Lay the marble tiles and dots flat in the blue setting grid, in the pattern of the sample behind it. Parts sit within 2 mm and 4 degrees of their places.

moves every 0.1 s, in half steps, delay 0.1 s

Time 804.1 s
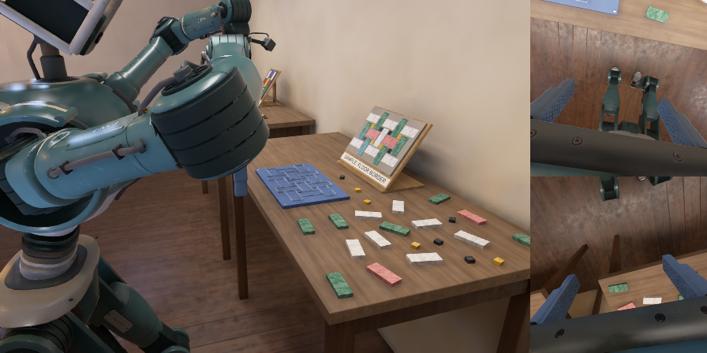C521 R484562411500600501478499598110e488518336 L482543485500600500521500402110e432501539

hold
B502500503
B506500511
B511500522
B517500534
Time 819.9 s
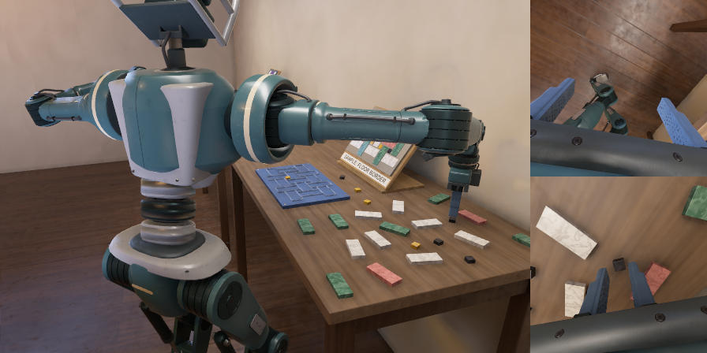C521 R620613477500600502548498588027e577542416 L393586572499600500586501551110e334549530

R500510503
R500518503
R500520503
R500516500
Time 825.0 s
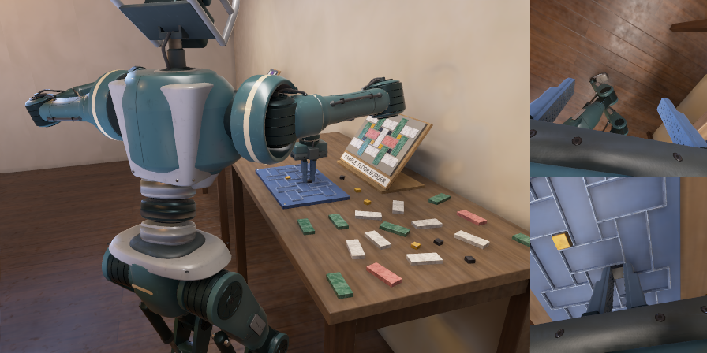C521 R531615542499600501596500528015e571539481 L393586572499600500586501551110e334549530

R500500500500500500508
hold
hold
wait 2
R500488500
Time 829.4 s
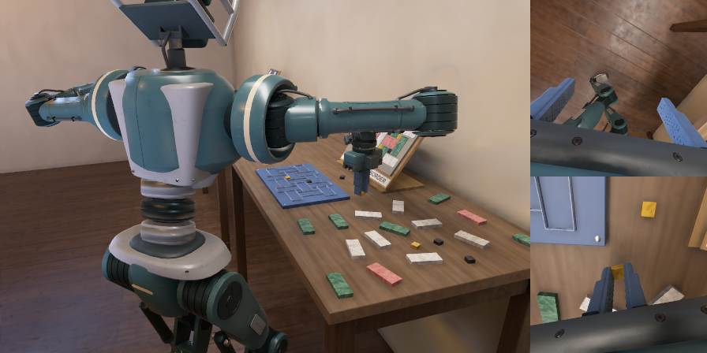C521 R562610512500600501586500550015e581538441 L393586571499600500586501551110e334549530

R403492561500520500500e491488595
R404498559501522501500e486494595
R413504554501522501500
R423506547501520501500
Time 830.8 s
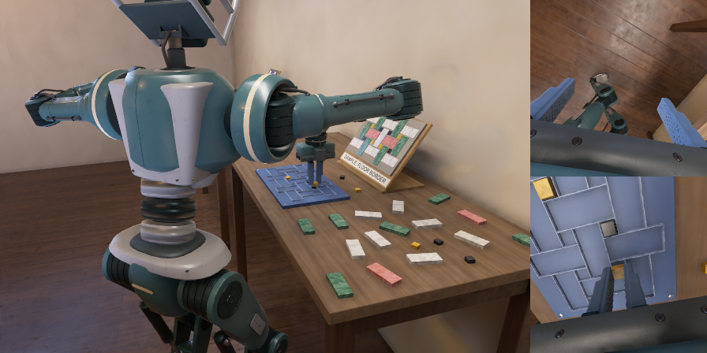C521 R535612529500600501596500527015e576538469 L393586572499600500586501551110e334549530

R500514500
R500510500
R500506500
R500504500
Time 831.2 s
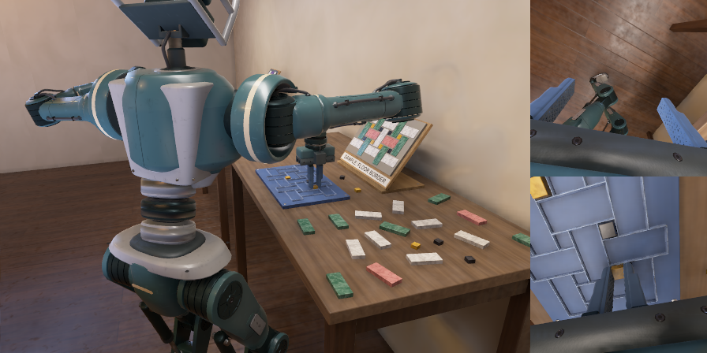C521 R535615529500600501596500527015e576539469 L393586572499600500586501551110e334549530

R500502500500500500510
R500500500500500500508
hold
hold
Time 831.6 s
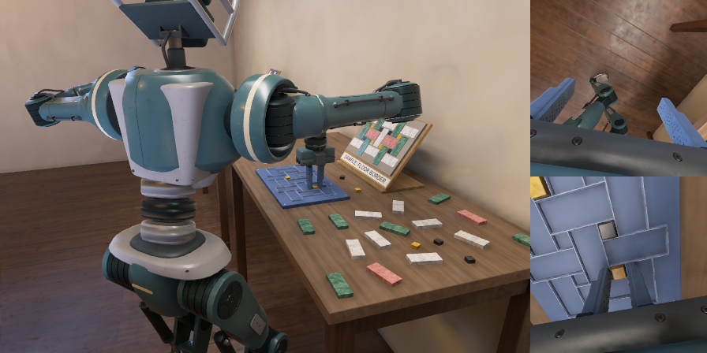C521 R535615529500600501596500527023e576539469 L393586572499600500586501551110e334549530

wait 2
R500490500
R503480497500500500504
R516476482
R532480461500502500500
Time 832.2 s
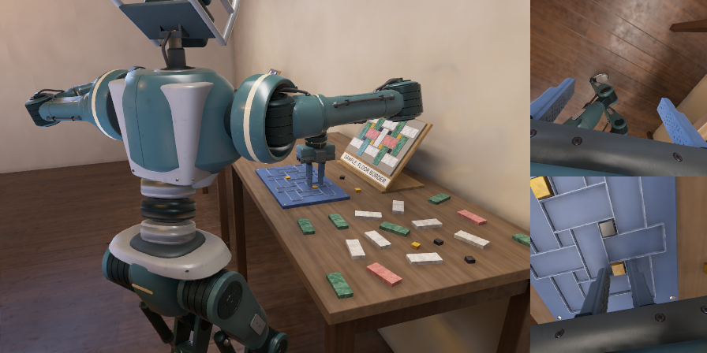C521 R536612528500600501596500527027e577538467 L393586572499600500586501551110e334549530

R549484436500504500500e521488421
R562490418500504500500
R568494412500504500500
R568498412499506499500
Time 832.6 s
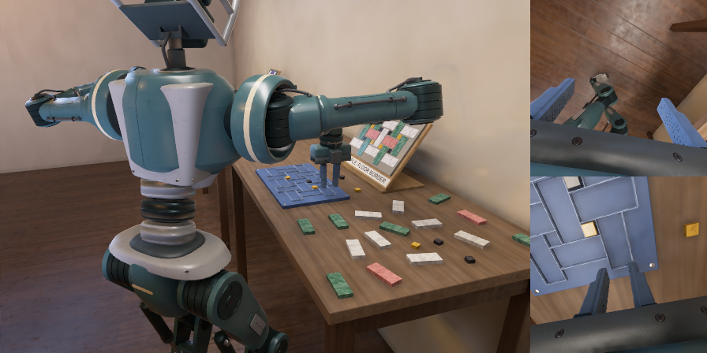C521 R548609512499600502597500525027e581537446 L393586571499600500586501551110e334549530

R568500412
R568500412499504499500
R568500409500506500500
R567500411
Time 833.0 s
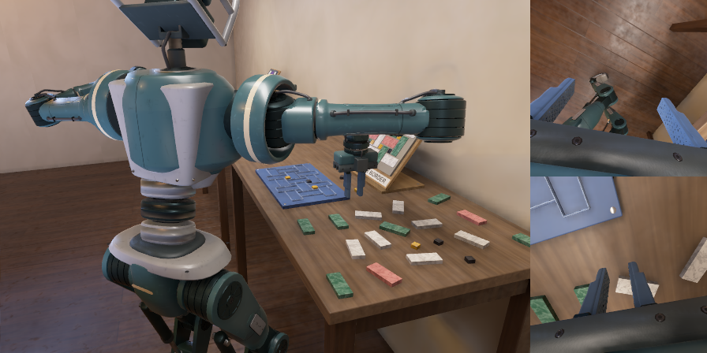C521 R562609494500600502598500521027e579540420 L393586572499600500586501551110e334549530

R567500411497504500500
R567500411497506500500
R567500411e450522414
R567502411500504500500e449522421
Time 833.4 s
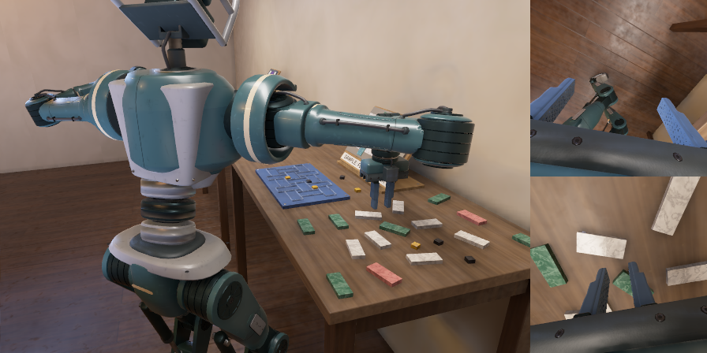C521 R576609475500600502598500518027e569544400 L393586571499600500586501551110e334549530

R567502411500504500500e449524433
R565500412499506499500
R566500413
R568500412499504499500
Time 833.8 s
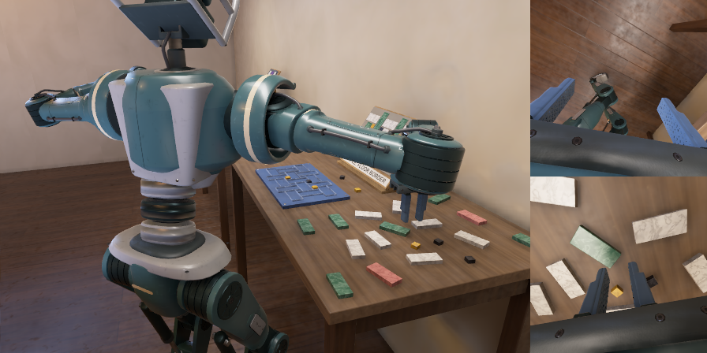C521 R590610457500600502599500515027e559548387 L393586572499600500586501551110e334549530

R567502411500506500500e465508467
R564506413e473514478
R559512420500504500500
R552514430500504500500
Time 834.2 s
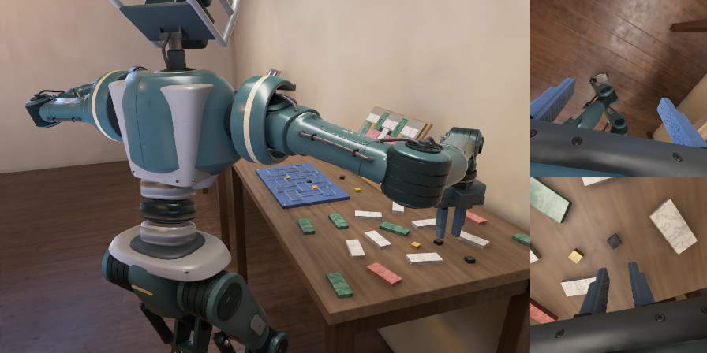C521 R604611439500600503599499511027e553550381 L393586572499600500586501551110e334549530

R536516451
R522514471499502499500
R510508487499502499500
hold
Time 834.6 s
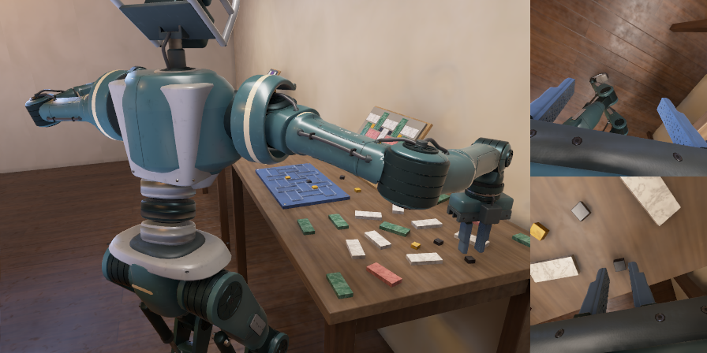C521 R609614431500600502600499509027e552550381 L393586572499600500586501551110e334549530

hold
hold
R500510503
R500520503500502500500
R499520501
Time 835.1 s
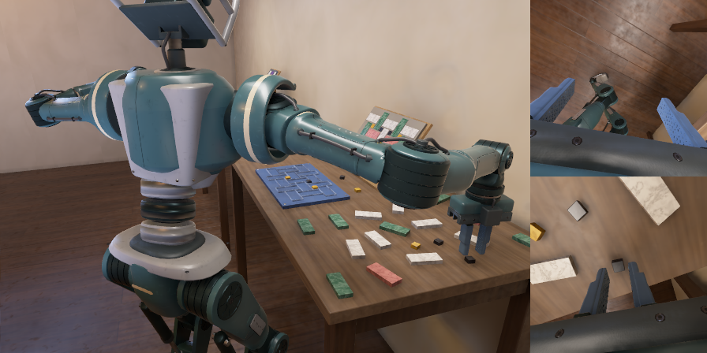C521 R609616432501600502600499509027e553549381 L393586572499600500586501551110e334549530

R500516500e503504503
R500512500e503506503
R501508501e503504503
Re501502501
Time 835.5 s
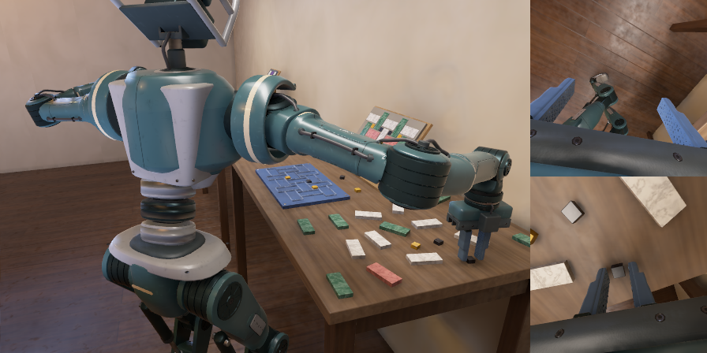C521 R609619432500600502600499508027e553550381 L393586571499600500586501551110e334550530

hold
hold
R500500500500500500473
hold
hold
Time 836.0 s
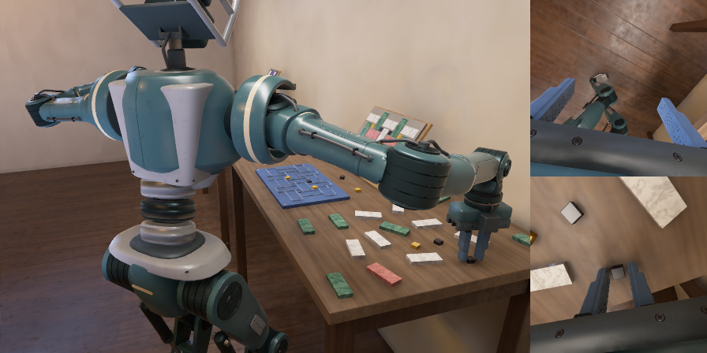C521 R609619432501600502600499508017e553550382 L393586572499600500586501551110e334550530

hold
hold
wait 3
R500490500
R494478503
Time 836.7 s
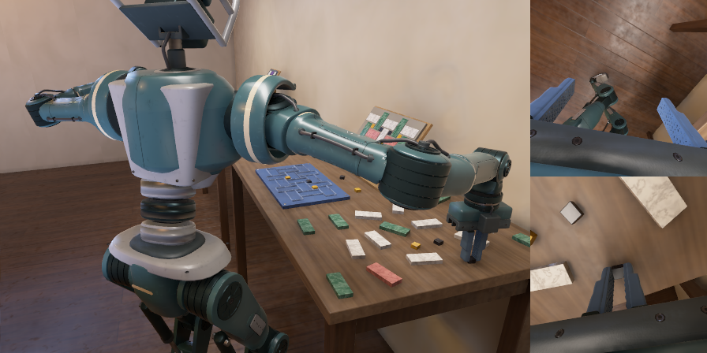C521 R609618432501600502600499508015e553550381 L393586572499600500586501551110e334550530

R481466518500498500500
R464464538
R445470561499496501500e506502506
R429480577499494501500e510500507
